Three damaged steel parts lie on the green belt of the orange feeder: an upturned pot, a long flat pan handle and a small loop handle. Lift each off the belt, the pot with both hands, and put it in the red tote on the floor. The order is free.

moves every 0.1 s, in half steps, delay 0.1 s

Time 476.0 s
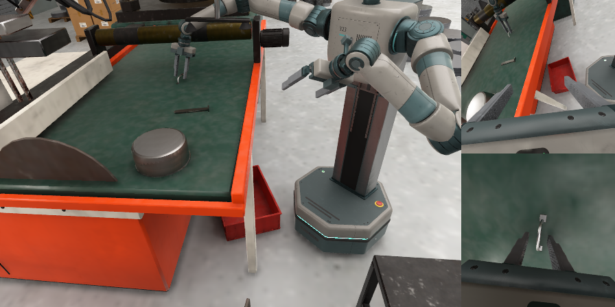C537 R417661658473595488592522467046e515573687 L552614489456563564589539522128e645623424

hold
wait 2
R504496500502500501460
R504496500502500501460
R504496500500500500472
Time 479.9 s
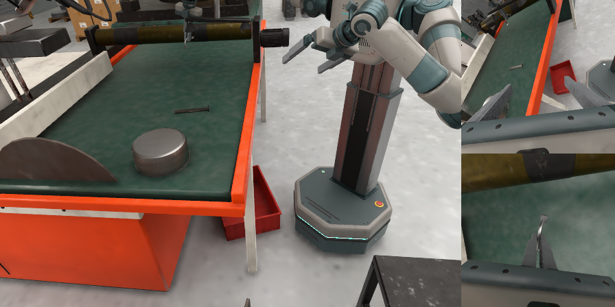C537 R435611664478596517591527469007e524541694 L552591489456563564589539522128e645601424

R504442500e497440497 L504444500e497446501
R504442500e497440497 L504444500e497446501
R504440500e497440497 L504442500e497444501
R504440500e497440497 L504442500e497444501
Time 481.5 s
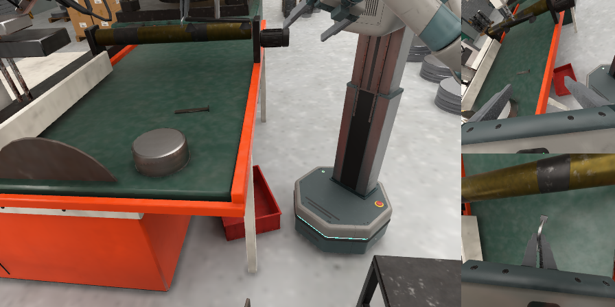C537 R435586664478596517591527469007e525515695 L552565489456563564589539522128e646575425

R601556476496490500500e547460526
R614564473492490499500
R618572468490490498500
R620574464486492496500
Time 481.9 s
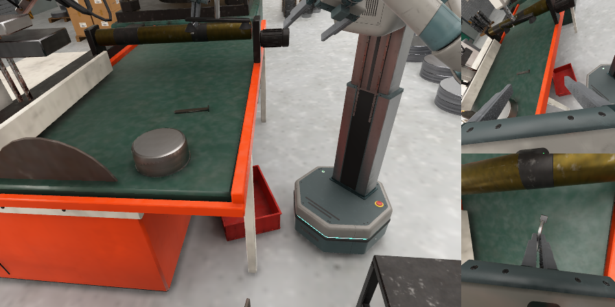C537 R450595660475596514592528473007e533510700 L552565489456563564589539522128e646575425

R620576463485492495500
R620574458483492494500
R620572454480492495500
R619570446477494494500
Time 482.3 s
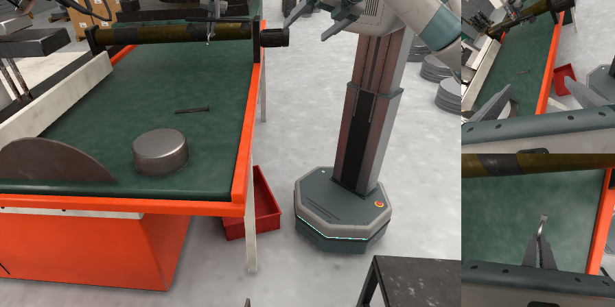C537 R471610653477597504594524476007e542505704 L552565489456563564589539522128e645575425

R617570441472494494500
R615570436470496493500
R612568432466498493500
R611566425462500492500
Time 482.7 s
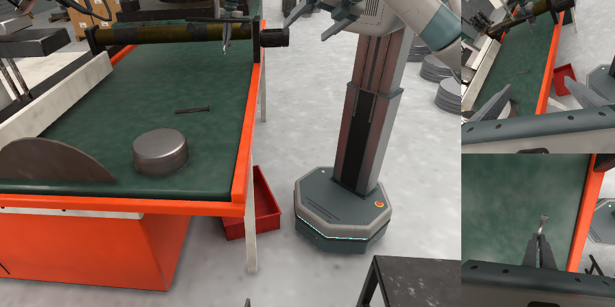C537 R490622644480597488596517476007e545505706 L552565489456563564589539522128e645575425

R607564419458504492500
R602562412456506491500
R594558409454508490500
R585554409454510490500
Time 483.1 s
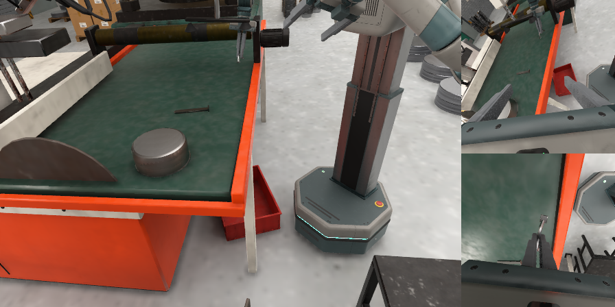C537 R505632632483594469596508472007e545510708 L552565489456563564589539522128e645575425

R576548411457512489500
R568544414463512490500
R560542417469512490500e480596504
R554542421474510490500e471590496
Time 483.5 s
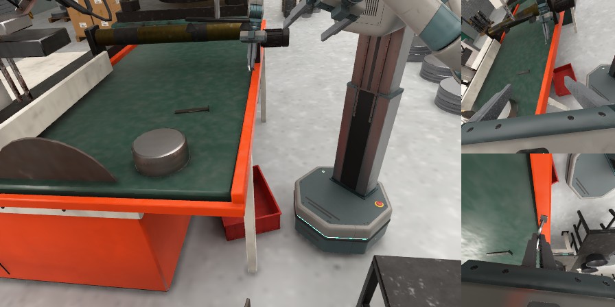C537 R517641618485584448593495465007e544525712 L552565489456563564589539522128e645575425

R554548421478510490500e453590478
R557558414484508486500e429590454
R564568408490506484500e401592428
R565578405499502482500e386598404
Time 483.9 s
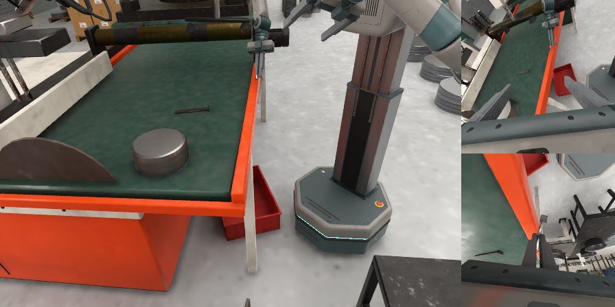C537 R526649604487577438591484461007e538541709 L552565489456563564589539522128e645575425

R567586405506500481500e383602385
R566592409515500482500e392608376
R565594415516504483500e407612366
R563596419516510485500e428620364
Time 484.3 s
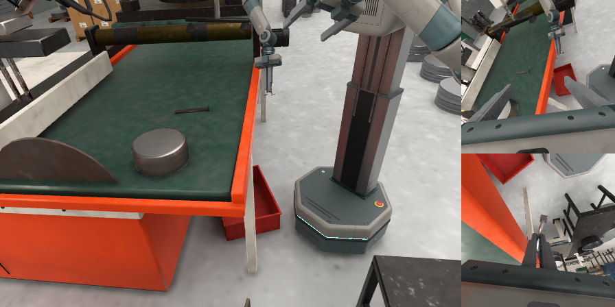C537 R536664588494579439588475460007e519557692 L552565489456563564589539522128e645575425

R559596419511518490500e451628370
R554594421505528494500e482638386
R547588427499538497500e510642406
R538578436491544500500e533638427
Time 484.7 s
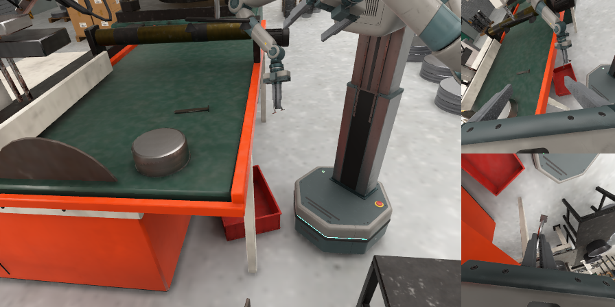C537 R546680575495584445582472450007e509578671 L552565489456563564589539522128e645574425

R530564443487546505500
R523552454484546510500
R517544462483546512500
R513538466484546515500
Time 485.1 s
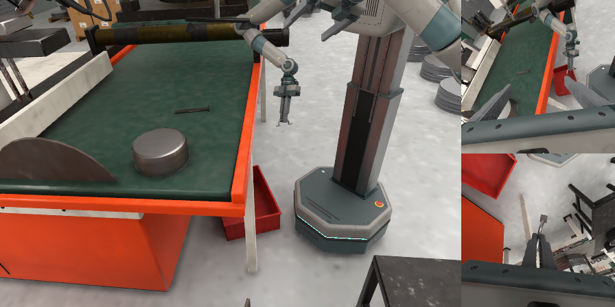C537 R551693563477580444566470431007e519605659 L552565489456563564589539522128e645575425

R509534471484544515500e575596461
R507530475485544518500e576590458
R506526477485544519500e580586455
R507524479486544520500
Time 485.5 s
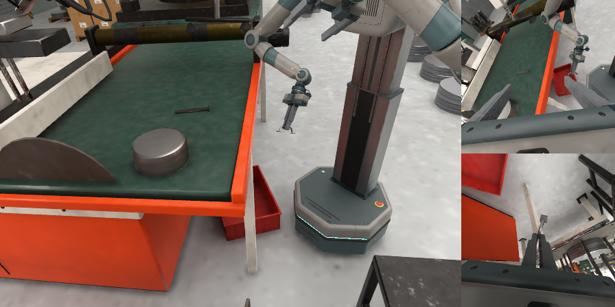C537 R553699559459573445551469420007e529617654 L552565489456563564589539522128e645574425

R506522483488544521500
R505520485488542521500
R504518486490542522500
R503516488490542522500e587560439
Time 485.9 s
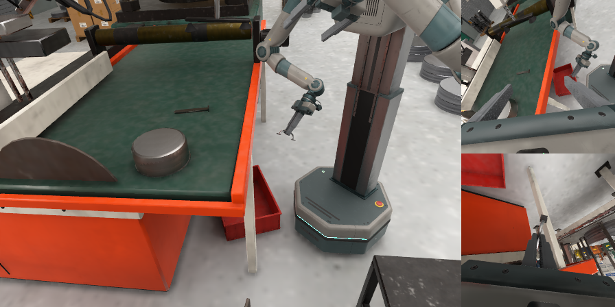C537 R553703555438563453533467412007e543631647 L552565488456563564589539522128e645575425

R505516489492542523500e584552435
R504512491493536521500
R504510495495528515500
R503504499498518510500
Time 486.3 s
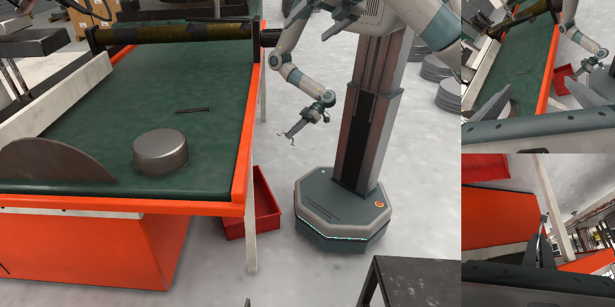C537 R554706553421552467516465408007e558640637 L552565488456563564589539522128e645574425

R502502501498508504500
hold
hold
hold
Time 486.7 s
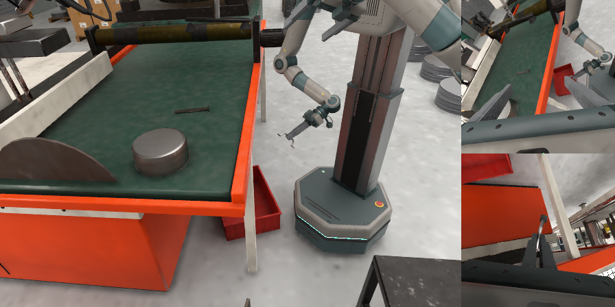C537 R554707553417548472510465407007e563642634 L552565488456563564589540522128e645574425

hold
hold
hold
R497500503
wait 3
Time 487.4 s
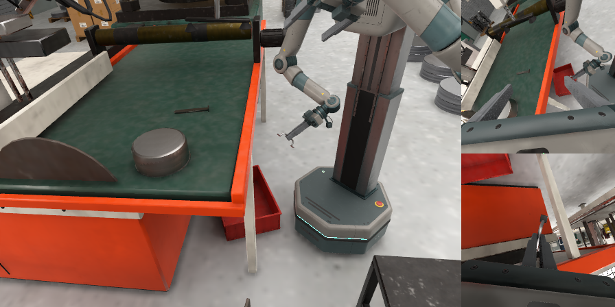C537 R554707553417548472511465407007e562642634 L552565488456563564589540522128e645574425

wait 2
R502502501 L501502503
R502510501e497512497 L501510503e498512499
R502518501e497522497 L501518503e498520499
R501526503e496530498 L501526503e497530501
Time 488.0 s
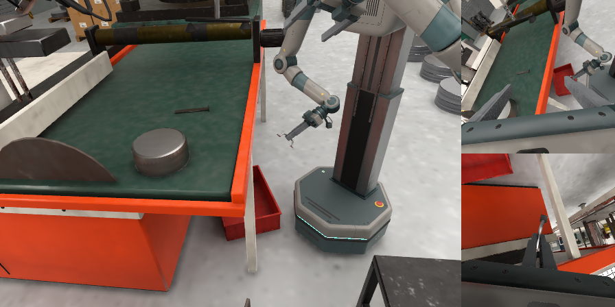C537 R554708553417548472511465407007e562642634 L552566488456563564589540522128e646575425

R499534502e498536499 L501532503e497536501
R501542503e498544499 L500542504e497544501
R501550503e501552498 L502550505e499552502
R501556503e501554498 L501556503e500558500
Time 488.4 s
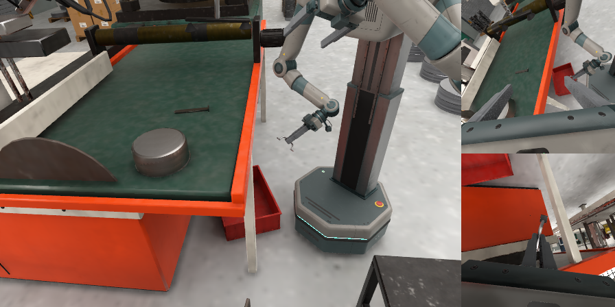C537 R553713553417548472511465407007e562648634 L552571488456563564589540522128e645581425

R499564502e503556497 L501564503e504562502
R500562500e503556497 L501562503e502562501
R502560501e502556496 L501560503e501560503
R502554501e501554498 L501554503e499556502
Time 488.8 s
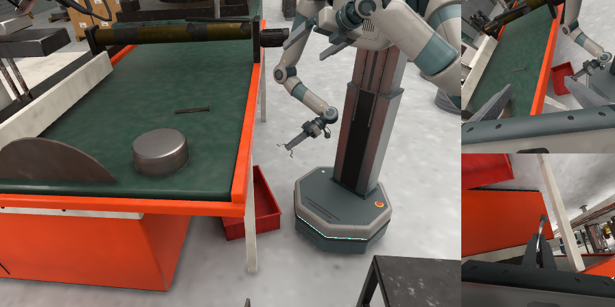C537 R553724553417548472511465407007e563657633 L552582488456563564589540522128e646590425

R501552503e498552499 L501552503e499554502
R501548503e498552499 L501548503e497552501
R501550503e498552499 L501550503e497552501
R500548500e498552499 L501548503e497552501
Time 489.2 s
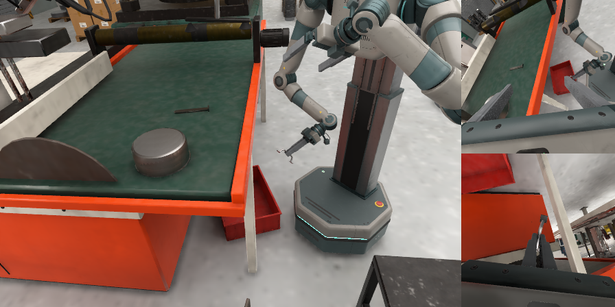C537 R554733553417548472511465407007e563666633 L552591488456563564589540522128e646600425

R500552500e501552498 L503550503e500554500
R500550500e500552500 L503550503e500552500
R501550503e500552500 L501550503e498552499
R501548503e498552499 L501548503e497552501
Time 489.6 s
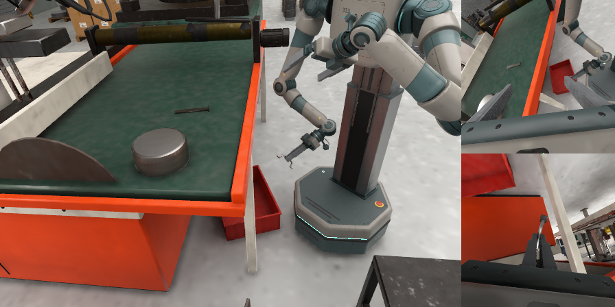C537 R553742553417548472511465407007e563675633 L552600488456563564589540522128e646608425

R501548503e498552499 L501548503e497552501
R500550500e498552499 L500548504e497552501
R500550500e498552499 L501550503e497552501
R500550500e498552499 L501550503e497552501
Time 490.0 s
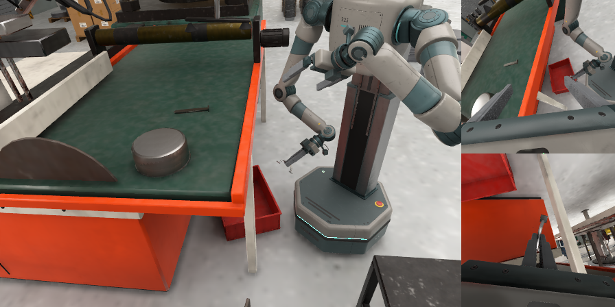C537 R554750553417548472511465407007e563684633 L552608488456563564589540522128e646617425

R501554503e501554498 L501554503e500554500
R501554503e501554498 L501552503e500556500
R501552503e500554500 L501552503e499554502
R502550501e498554499 L501550503e497554501
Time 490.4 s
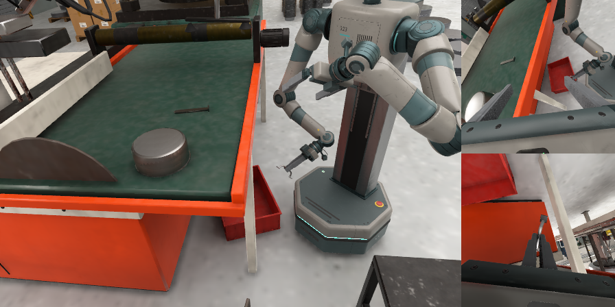C537 R553760553417548472511465407007e563695633 L552618488456563564589540522128e646628425

R502552501e498554499 L501552503e497556501
R499552502e498554499 L501552503e497556501
R499552502e498554499 L501550503e498554499
R499552502e498554499 L501552503e500554500
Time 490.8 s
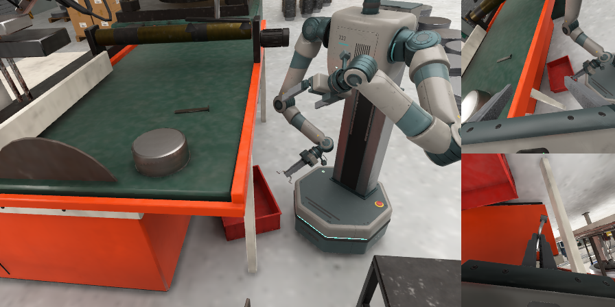C537 R554768553417548472511465407007e563702633 L552626488456563564589540522128e646635425

R502554501e501554498 L501554503e500556500
R502552501e501554498 L501552503e500554500
R502552501e501554498 L501552503e497554501
R500552500e500554500 L501550503e497554501
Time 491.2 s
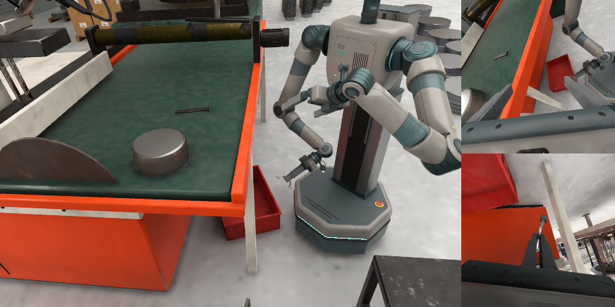C537 R554777553417548472511465407007e563711633 L552635488456563564589540522128e646644425

R499552502e498554499 L501550503e497554501
R499552502e500554500 L501552503e500556500
R501550503e498554499 L501550503e500554500
R502552501e501554498 L501554503e500556500
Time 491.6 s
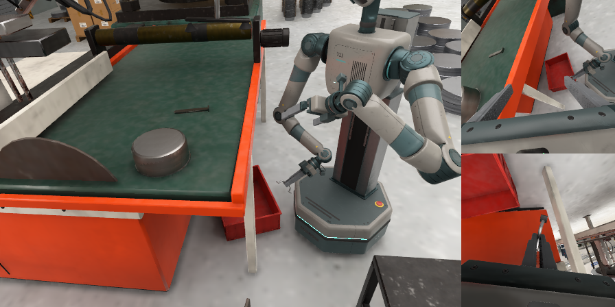C537 R553786553417548472511465407007e563720633 L552644488456563564589540522128e646653425

R502552501e499554497 L501552503e500554500
R500552500e501554498 L501552503e497554501
R500552500e500554500 L501550503e497554501
R500550500e500554500 L501550503e497554501
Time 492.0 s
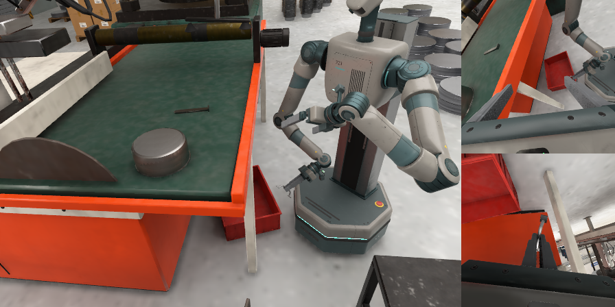C537 R554795553417548472511465407007e563729633 L552653488456563564589540522128e646661425

R501548503e497554501 L501548503e498552499
R501542503e495552502 L501542503e496548500
R499536502e496546500 L501534503e496542500
R500526500e496534498 L501526503e496532500
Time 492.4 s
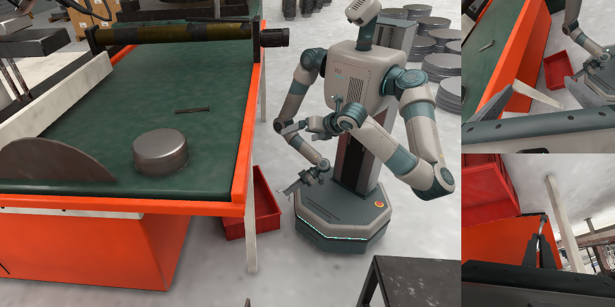C537 R554804553417548472511465407007e562739634 L552662488456563564589540523128e645672425

R500518500e498522499 L501518503e497522501
hold
hold
hold
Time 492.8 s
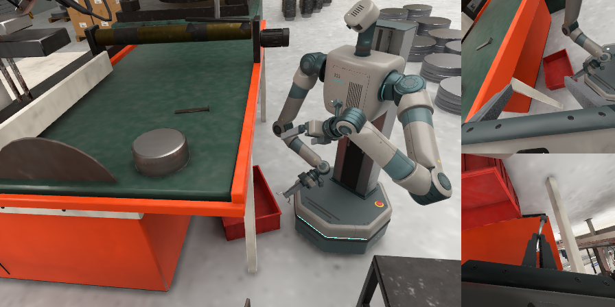C537 R554807553417548472511465407007e562742634 L552665489456563564589540522128e645674425

hold
R499504502 L499502502
R499512502e501512498 L499512502e500514500
R502526501e500528500 L501526503e500528500
R502542501e501544498 L502544501e500546500
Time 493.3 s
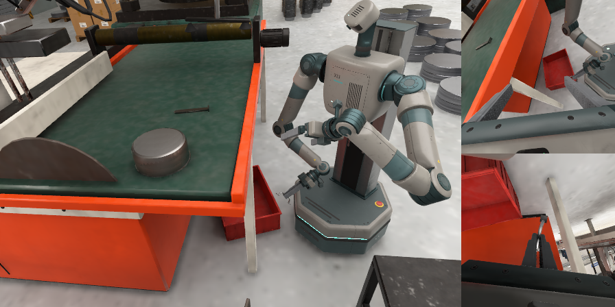C537 R553808553417548472511465407007e562742634 L552666489456563564589540522128e645675425

R502558501e503552497 L502558501e502556501
R500562500e503554497 L502560501e504560502
R500562500e503554497 L501560503e504558502
R500556500e501554498 L501556503e502556501
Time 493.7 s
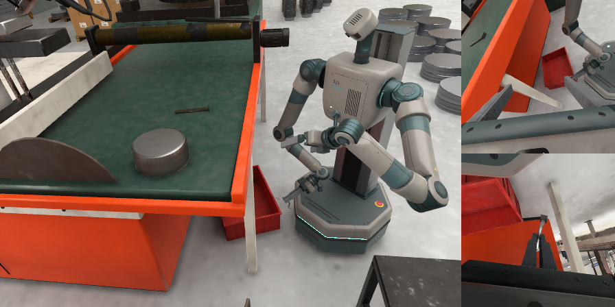C537 R554818553417548472511465407007e562750633 L552676488456563564589539522128e646683425

R499552502e500554500 L501554503e500556500
R499550502e497554501 L499550502e497554501
R499552502e500554500 L499550502e497554501
R500552500e500554500 L501550503e497554501
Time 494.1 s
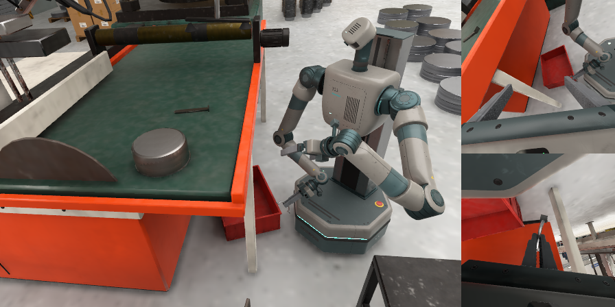C537 R553827553417548472511465407007e563759633 L552685488456563564589540522128e646692425

R502552501e501554498 L501552503e500554500
R502550501e501554498 L501552503e500554500
R502544501e498552499 L501546503e498550499
R500532500e495546502 L502532501e494542499
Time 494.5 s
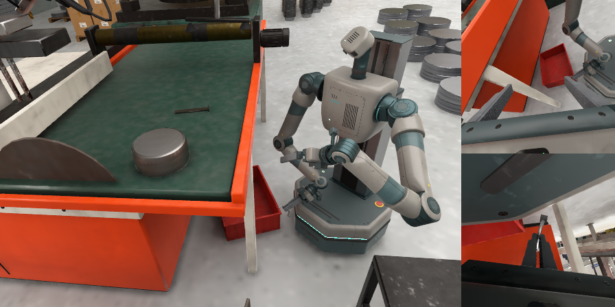C537 R554836553417548472511465407007e563768633 L552694489456563564589540522128e646701425

Le494526499
hold
L501500503
hold
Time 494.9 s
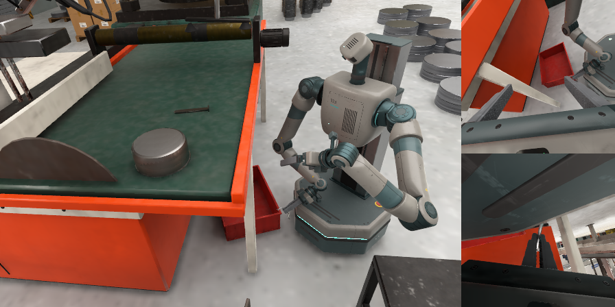C537 R554839553417548472511465407007e562774634 L552697488456563564589540522128e645706425

hold
R482512520506494492500 L499500502
R461522542512490483500
R437532566518484475500e412448572
R426538581521482468500e397432581
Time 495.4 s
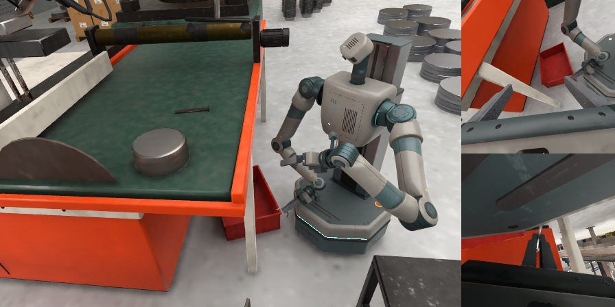C537 R550841557421554472512468406007e555770640 L552697488456563564589540522128e645706425

R419542591525480465500e391420584
R418546599527482464500e397414581
R417546601527482466500e405410573
R418546603528484469500e416410563
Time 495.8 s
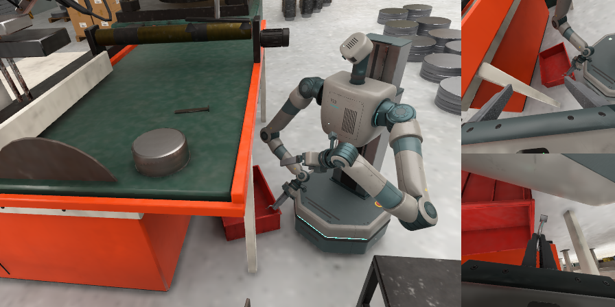C537 R537848572436572473517479404007e538757654 L552697489456563564589539522128e645706425

R419544606527486470500e427414555
R420544609527488470500e435418545
R421544611526490472500e443426538
R423544612524490476500e452434529
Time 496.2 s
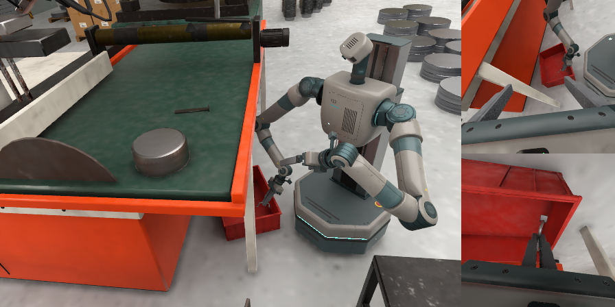C537 R525855587450584479522489403007e529746660 L552697489456563564589540522128e645706425

R424544613525492479500e461444522
R426544614524494482500e467454514
R430544615522494486500e476464509
R433544619521494488500e480472504
